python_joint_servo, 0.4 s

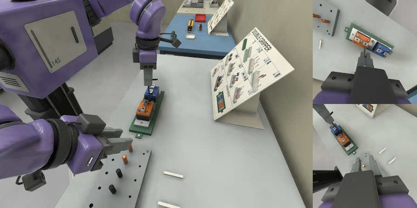R joints 151 95 32 126 -49 -67 -17, 449 -249 187, 33 63 -71, 88 -47 -1, 26. L joints 113 20 76 100 -38 -97 -55, 433 1 180, -4 -1 -100, -33 94 0, 4. Torso joints 772. Base. Camera 580 -408 471, -20 71 -68, 96 27 0
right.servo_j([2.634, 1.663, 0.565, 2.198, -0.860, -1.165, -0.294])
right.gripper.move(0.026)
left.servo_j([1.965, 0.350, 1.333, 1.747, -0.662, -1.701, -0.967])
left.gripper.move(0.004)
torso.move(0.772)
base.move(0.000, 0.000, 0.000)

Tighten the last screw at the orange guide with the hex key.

right.servo_j([2.633, 1.665, 0.565, 2.198, -0.862, -1.165, -0.295])
left.servo_j([2.183, 0.250, 1.146, 1.763, -0.571, -1.449, -0.067])
left.gripper.move(0.000)
